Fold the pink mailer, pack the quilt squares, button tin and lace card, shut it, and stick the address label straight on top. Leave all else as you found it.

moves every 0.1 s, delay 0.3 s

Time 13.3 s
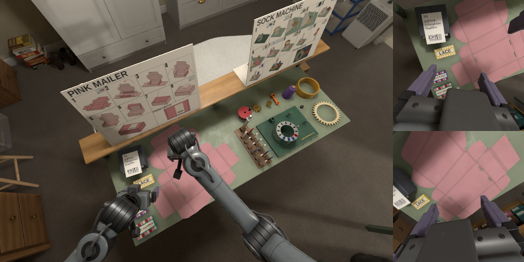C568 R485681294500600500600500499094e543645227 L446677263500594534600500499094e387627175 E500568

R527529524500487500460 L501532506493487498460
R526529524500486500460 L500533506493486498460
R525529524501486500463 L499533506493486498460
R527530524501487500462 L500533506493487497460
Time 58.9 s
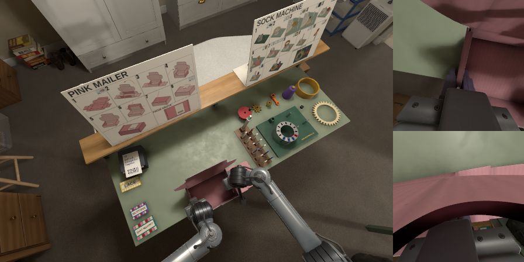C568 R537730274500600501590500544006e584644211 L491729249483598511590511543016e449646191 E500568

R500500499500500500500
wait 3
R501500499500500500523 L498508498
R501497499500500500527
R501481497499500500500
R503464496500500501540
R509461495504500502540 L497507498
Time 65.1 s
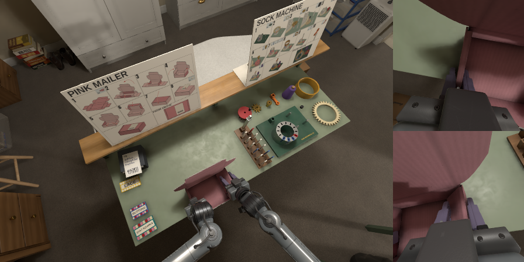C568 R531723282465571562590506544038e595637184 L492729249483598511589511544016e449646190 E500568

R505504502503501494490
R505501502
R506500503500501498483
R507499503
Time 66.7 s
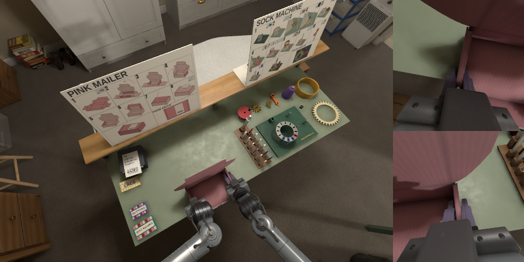C568 R535726284475570568589488544016e591638184 L492729249483598511589511544016e449646190 E500568

hold
hold
R500506499 L496504497
R500503500 L495502498498501503500
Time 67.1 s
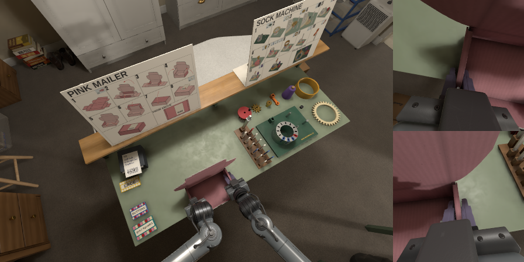C568 R535727284475570567589488545016e591639185 L492729249483598511589511544016e449646190 E500568

R498502502501504498500 L491501504498504503500
R497502504501507498500e486505501 L485501512498507503500
R495502507500510497500e480507501 L481501519498510503500
R494502508500512497500 L479502524499512503500
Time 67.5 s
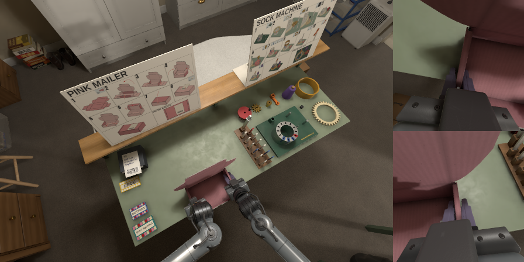C568 R535727284476570567589488544016e591639185 L491729249483598511590511543016e449646191 E500568

R494502508501513497500 L477502527499512503500
R493502508500513497500 L478502527499512503500
R493502508500513498500 L479502527499512503500
R493502507500513498500 L480502527500512503500
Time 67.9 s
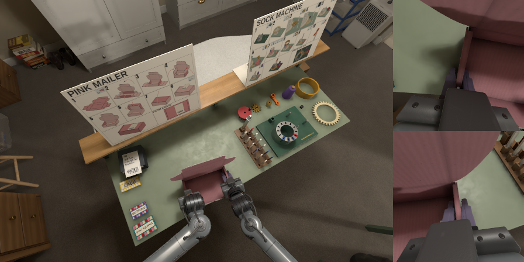C568 R532727286489570571596488527016e580642184 L483729260485598514596511526016e441647194 E500568

R494502506500511497500 L483502523500511503500
R496502505500508497520 L486501518500508504521
R499502503500505497500 L491501510500505504500
hold
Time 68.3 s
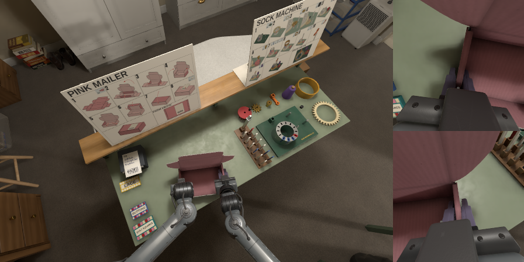C568 R528727289500570571599488511016e571645184 L476729271488598516599511510016e437648196 E500568

hold
L498502499500500503500
hold
R500501500
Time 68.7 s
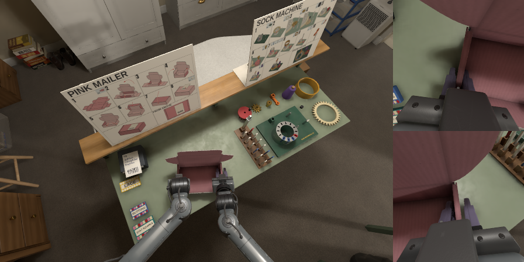C568 R528727290505570571599487505033e565646185 L473729275488598517599512504020e436648198 E500568

hold
hold
hold
hold
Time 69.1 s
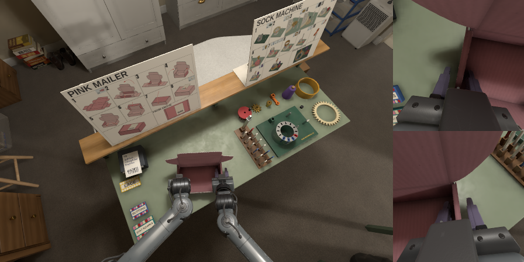C568 R528727290506570571599486505036e565646186 L473729275486598517599514504037e435648199 E500568

hold
L501500499
hold
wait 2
R499484494 L498479500
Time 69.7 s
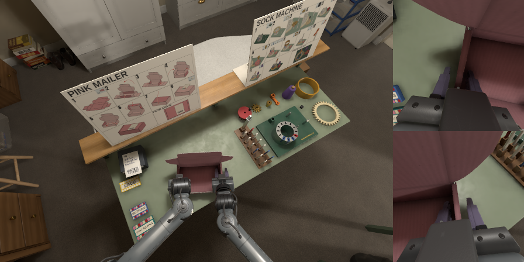C568 R528727290507570571599486505036e564646186 L473729274486598517599514504037e435648199 E500568

R499467487 L497459498500500500504
R500462486499498501500 L496455495499502500500e455497536
R504466488498495502497 L493462489498506500514e446492540
R511473490496490503500 L482479476496514500500e450490504
R516481489493485503500 L473494462494522499524
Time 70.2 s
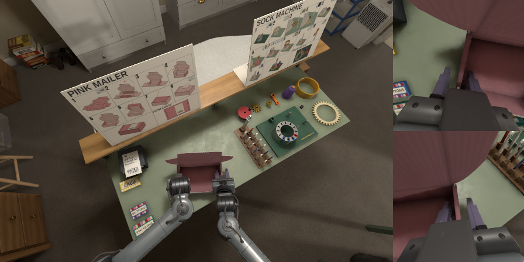C568 R528720287507570571599486505036e567644181 L473720274486597517599514504037e429648203 E500568

R521487489491481504496e566478506 L472501455494526499500
R524490492490477505497e578471523 L471502457494527499511
R526492493489476504500e575466534 L471502461494526499500
R527493490488477504500e559467535 L471502460495525499509
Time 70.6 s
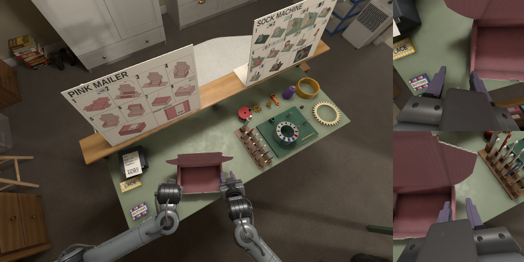C568 R533707281491576564597491524031e590636177 L464710261491599514597512478061e406643196 E500568

R527494489487477505500e544470534 L469502458495526499500
R527494489487477505500 L468503458495526499500
R519495493491485503500 L469505461495524499500
R507498497 L472508465495522500500
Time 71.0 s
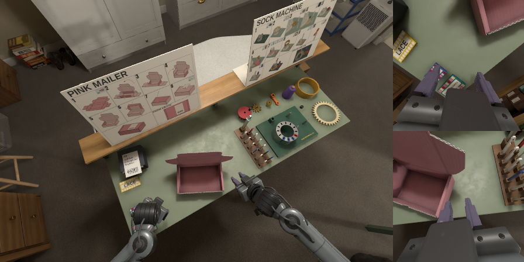C568 R544703277467584544582503557030e617622190 L451710243497600508580507440080e412632161 E500568

R500501499 L481518475497515500500
L491527489499507500500
L499520498
L499507500
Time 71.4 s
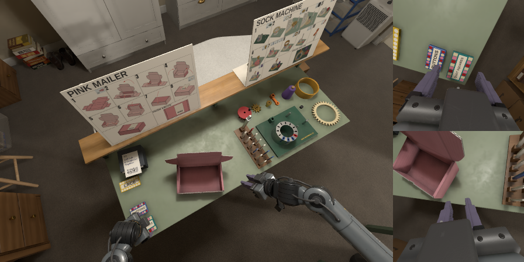C568 R550702274457586528571512569030e622618196 L439712228500600501556501417080e425622146 E500568

hold
L500500500
hold
hold
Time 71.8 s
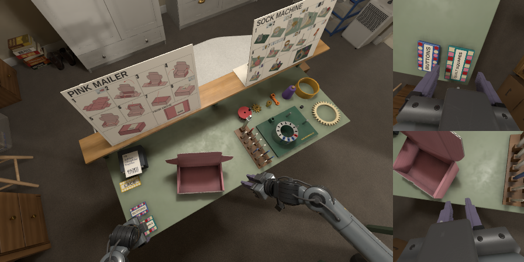C568 R550702274457586528571513569030e622618196 L437720225500600500551500414080e427622146 E500568

hold
R500499501 L500500501
hold
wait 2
L500508500500501500500
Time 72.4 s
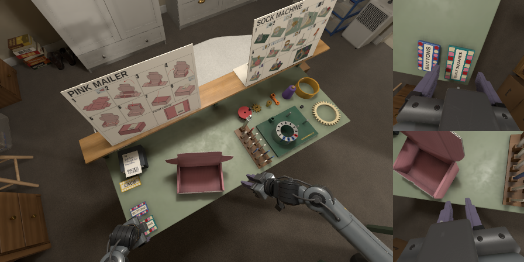C568 R550702274457586528571513569030e622618196 L437720225500600500551500414080e427623146 E500568

L500517500
L500519500500501500500
L500518499500502500500
L500515499
L500511500
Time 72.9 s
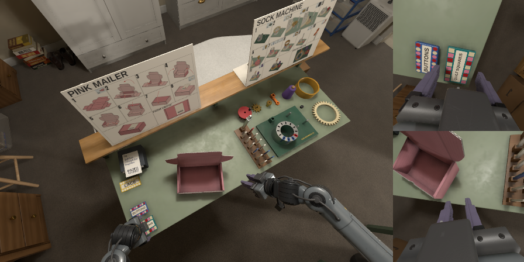C568 R550702274457586528571513569030e622618196 L437725225500600500550500413080e427625148 E500568

L500507500
L500505500
hold
hold
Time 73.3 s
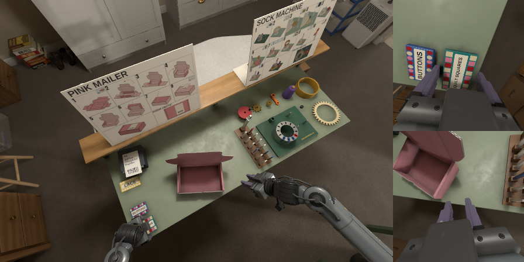C568 R550702274457586528571513569030e622618196 L437731225500600500549500413080e427626150 E500568

L500500500500500500479
L500500500
hold
hold
hold
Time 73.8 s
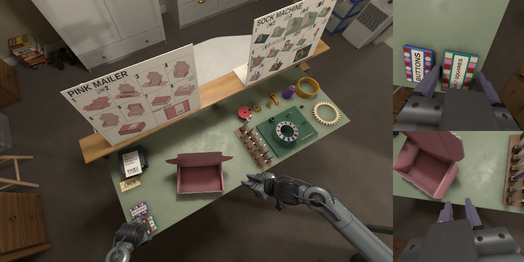C568 R550702274457586528571513569030e622618196 L437732225500600500549500413080e427627151 E500568

hold
hold
L500500500500500500493
L500500500500500500504
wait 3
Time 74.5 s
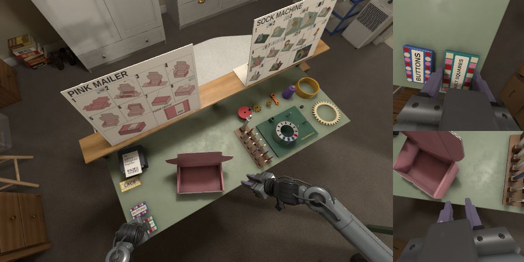C568 R550702274457586528571513569030e622618196 L437732225500600500549500413065e427627151 E500568

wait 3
L500482500
L501464501
L503461502500498500500
L507466507500496500500
L515475515500492500500
L521484522500487500500
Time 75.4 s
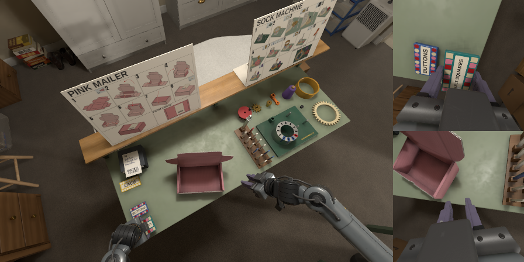C568 R550702274457586528571513569030e622618196 L437722226500600500549500413065e426624148 E500568

L529491529500484500500
L534497533499481500500
L535500535499480500500
L536500536500480499500
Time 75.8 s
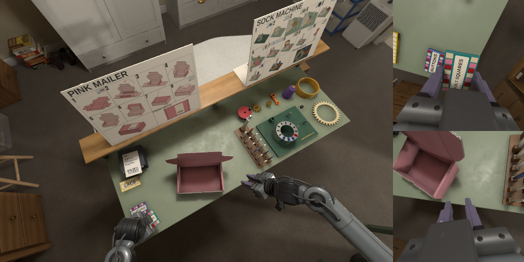C568 R550702274457586528571513569030e622618196 L447712235500600500565500424065e416629155 E500568

L536499535500479499500
L537499535500479500500
L536500536500480500500
L536500536500480500500
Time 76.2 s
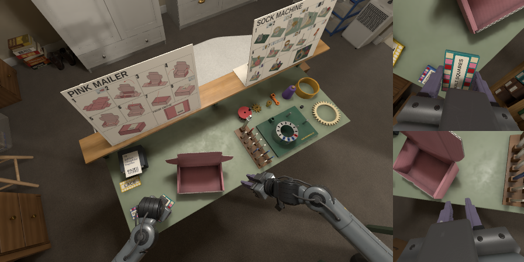C568 R550702274457586528571512569030e622618196 L460712249500600500583500445065e414639173 E500568

L537500535500479499500
L536499536500479500500
L536499535500480500500
L533499533501482500500
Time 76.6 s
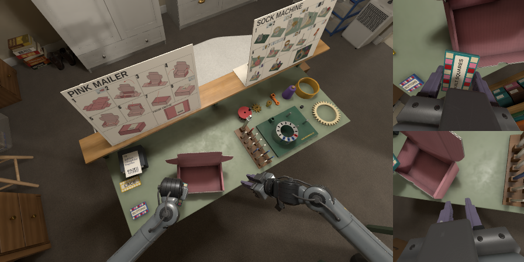C568 R550702274457586528571512569030e622618196 L477712264500600500597500474065e422647194 E500568

L520499519500489499500
L506500506
hold
L499500500501500500500
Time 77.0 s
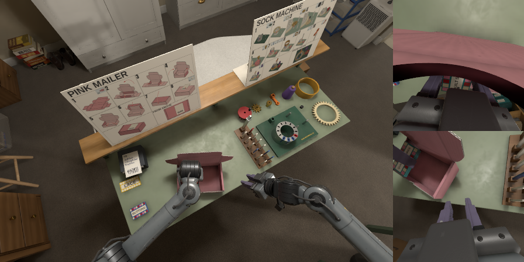C568 R550702275457586528571512569030e622618196 L492712279500600500600500503065e438649211 E500568

hold
L499502500
L499515502
L499529505
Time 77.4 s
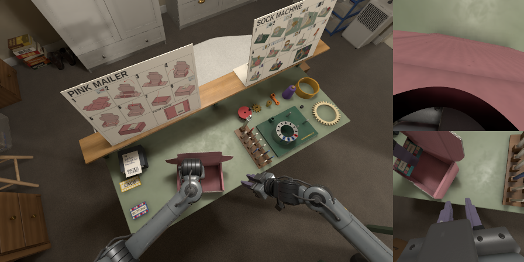C568 R550702274457586528571513569030e622618196 L492712280500600500600500505065e440648212 E500568

L500535505
L499534505
L499524503
L500514501
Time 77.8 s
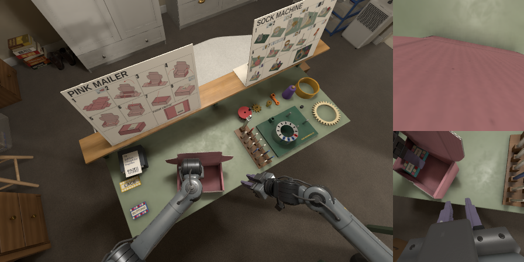C568 R550702274457586528571513569030e622618196 L492723281500600499600500505065e448648209 E500568

L500509500
L500506500500500500512
Le497501502
L500500500
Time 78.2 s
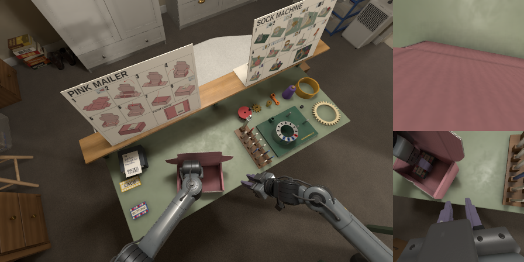C568 R550702274457586528571513569030e622618196 L492731282500600500600500504065e452647209 E500568

hold
hold
hold
hold
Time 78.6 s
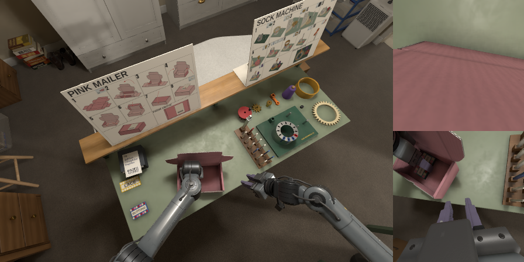C568 R550702274457586528571513569030e622618196 L492731282500600500600500504076e451647209 E500568

hold
L500478498
L500455496
L497451493500501501500
L492458490499504501500
L477474484499512500500
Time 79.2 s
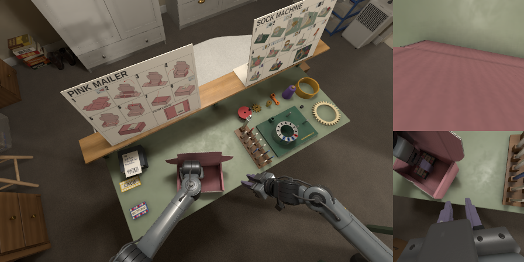C568 R550702274457586528571513569030e622618196 L492724282501600500600499504077e446648209 E500568

L463490477499519500500
R499501499 L454499472499523500500
L453501473500525500500
L452502473500525500500
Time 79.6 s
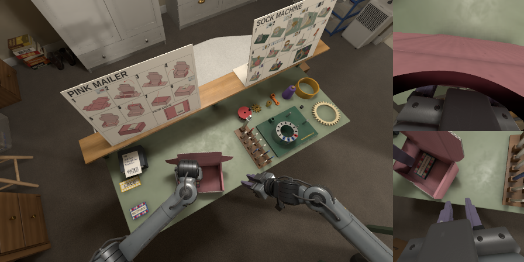C568 R550702275457586528571513569030e622618196 L485709276500600500600500491077e430649205 E500568

L453502473500525500500
L453503473500524500500
L453503474500524501500
L454502474500525501500
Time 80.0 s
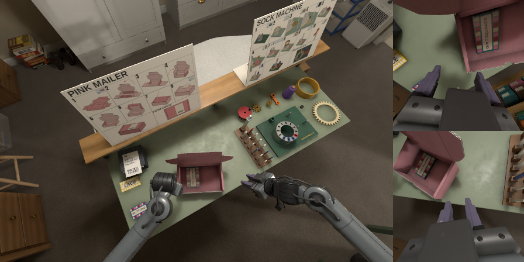C568 R550702274457586528571513569030e622618196 L466709265500600500591500459077e422646189 E500568

L454502474500525500500
L456505475500523500500
L461509478500520501500
L475519486500513501500
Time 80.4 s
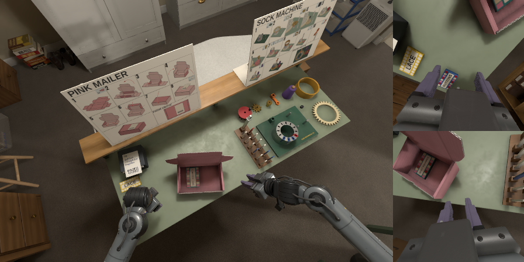C568 R550702275457586528571513569030e622618196 L442710252500600500566500424077e430636163 E500568

L489528494500505500500
L497519499
L499506500
L499500500500500501500
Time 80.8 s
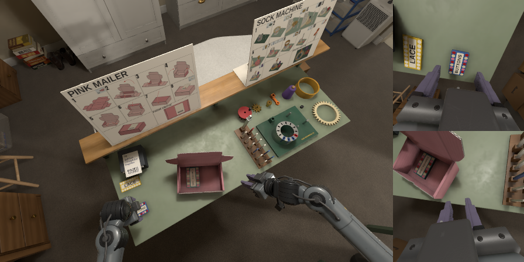C568 R550702274457586528571513569030e622618196 L429715244500600499545499411077e441633159 E500568

L500500500
hold
L501500500
hold
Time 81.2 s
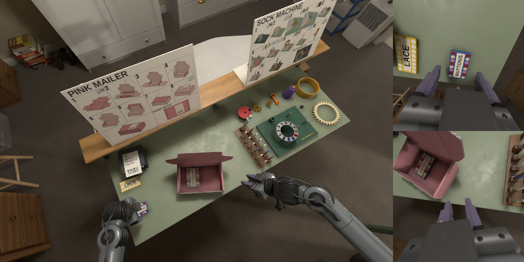C568 R550702274457586528571513569030e622618196 L428720244500600499544500410077e441634160 E500568

hold
L501500500
hold
hold
hold
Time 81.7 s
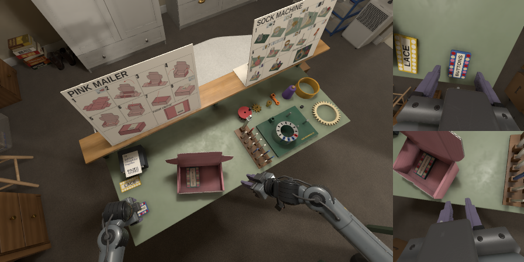C568 R550702274457586528571513569030e622618196 L428720244500600499544500410077e441634160 E500568

L500508500
L501517499500499500500e506503505
L501520499500498500500e506503506
L501518500e502503506
L499514500501499500500e499503504
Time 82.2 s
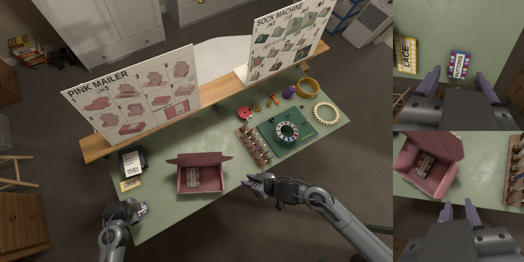C568 R550702274457586528571513569030e622618196 L428722244500600499544500410077e440634160 E500568

L499510500e499502503
L500507500e499501503
L500505500e500501502
hold
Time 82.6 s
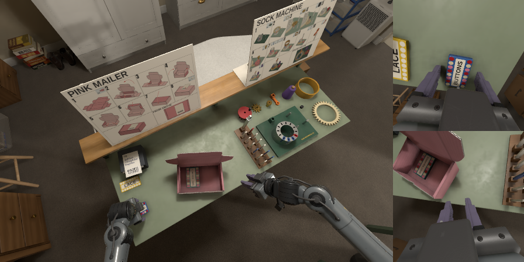C568 R550702274457586528571513569030e622618196 L428730243500600500546500411077e442636163 E500568

hold
L500499500500500500469
hold
L500500500
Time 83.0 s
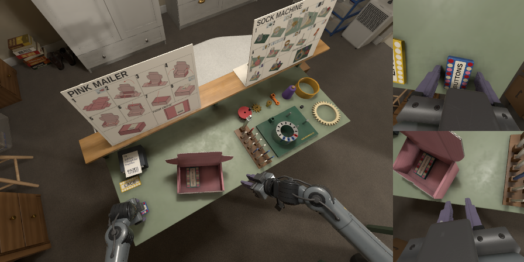C568 R550702274457586528571513569030e622618196 L428732243500600500546500411077e442636164 E500568

hold
hold
hold
hold
hold
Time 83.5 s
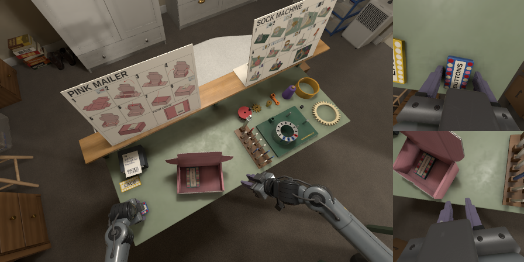C568 R550702274457586528571513569030e622618196 L428732243500600500546500411054e442636163 E500568

hold
L500500500500500500492
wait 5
Le495500500
Le487500499
Le481501499
Le480501499
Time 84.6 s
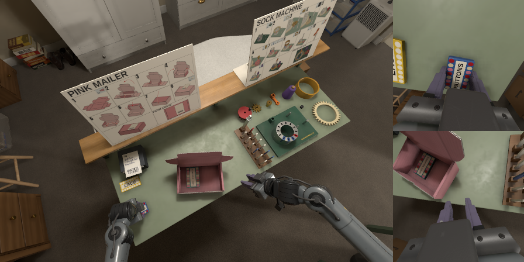C568 R550702274457586528571513569030e622618196 L428732243500600500546500411051e442636163 E500568

L500493500e481499498
L500476500e493495493
L502463501
L507463502499498500500
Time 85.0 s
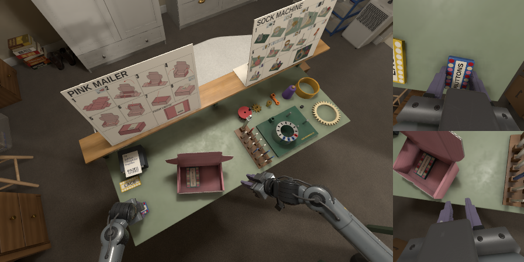C568 R550702275457586528571513569030e622618196 L428731243500600500547500411051e434636163 E500568

L513469506499494500500
L522478512500491500500
L533487516500488500500
L541494519500484500500
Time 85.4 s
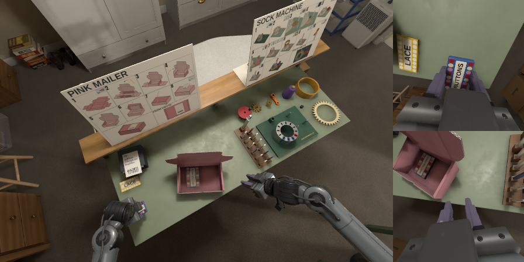C568 R550702274457586528571513569030e622618196 L430717244500600500549500413051e434634159 E500568

L546498521500482499500
L547500522500482499500
L548500522500482500500
L547500522500482500500
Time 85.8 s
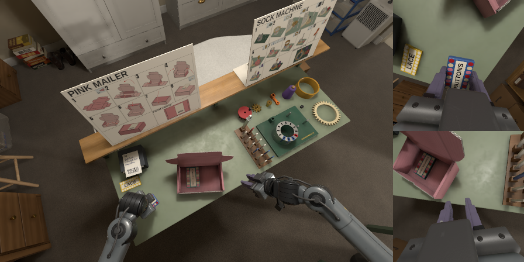C568 R550702274457586528571513569030e622618196 L449712253500600500569500428051e421638168 E500568

L547500521500482499500
L549500521500482499500
L548500522500482500500
L547499522500482500500
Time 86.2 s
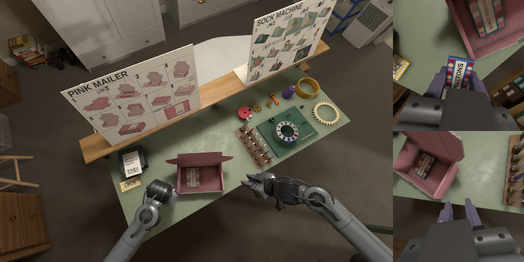C568 R550702275457586528571513569030e622618196 L470712262500600500586500450051e421645188 E500568

L547499521500482499500
L547499521500482499500
L547499522500482500500
L547499522500482500500
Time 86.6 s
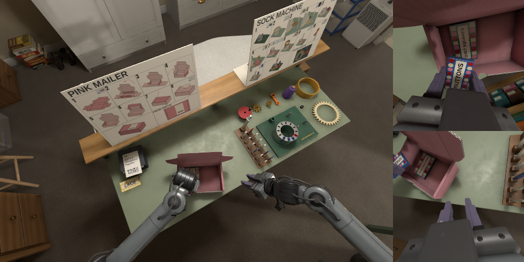C568 R550702274457586528571512569030e622618196 L491712272500600500597500476051e432649205 E500568

L540499518501485500500
L521499509501492500500
hold
L498500499500500499500
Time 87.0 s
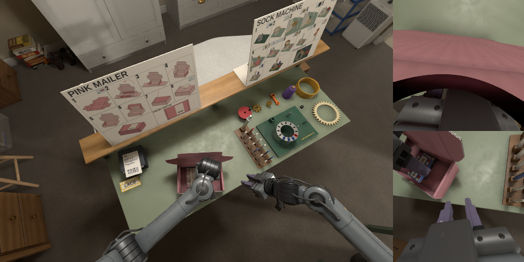C568 R550702275457586528571512569030e622618196 L510712280500600499600500500051e446647216 E500568

L500500500
hold
hold
hold
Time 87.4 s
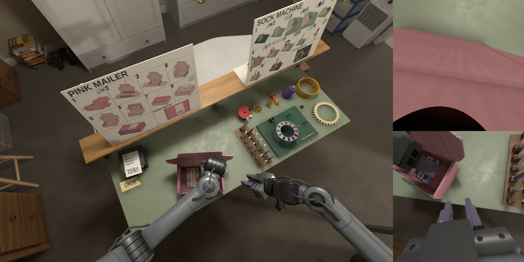C568 R550702274457586528571513569030e622618196 L512712281500600500600500505051e451646219 E500568

Le495501500
hold
Le494501500
hold
L499510501
